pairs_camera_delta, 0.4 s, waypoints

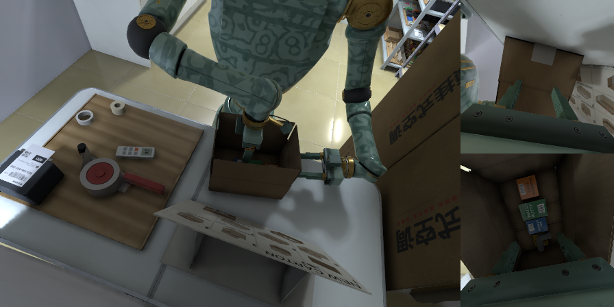R 49 -17 727, -12 56 82, -7 82 -57, 76. L 226 37 776, -99 -4 14, -11 82 -56, 60. Base. Camera 723, 12 -56 -82

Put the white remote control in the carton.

R: position x=-38 y=-55 z=-73 rotation rx=+0.3 ry=-0.1 rz=+0.1 | L: position x=+0 y=+0 z=-1 rotation rx=-0.2 ry=+0.5 rz=+0.7 | base forward=+0 left=+0 turn_left=+0.0
